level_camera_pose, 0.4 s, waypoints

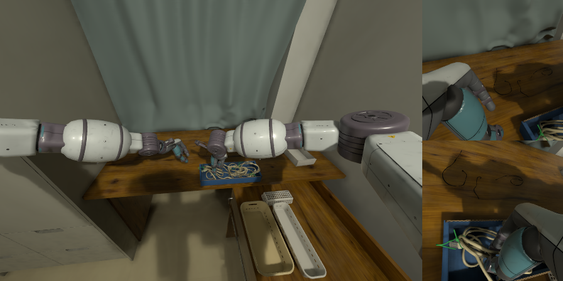R 24 597 536, -18 96 -23, 46 29 84, 0, tips 22 46 154, 27 64 155, 9 56 79. L -143 547 603, 50 86 1, 1 0 -100, 16, tips 21 -32 153, 23 -83 155, 9 -54 93. Base. Head 0 36. Camera 749, 0 58 81, 100 0 0
R506649384482596477546529584000t500500500i500500500m500500500 L464637401550586501501500400016t500500500i500500500m500500500 B500500500 E500500

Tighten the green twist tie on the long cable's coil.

R505652383487597477547526584000t501516494i502485494
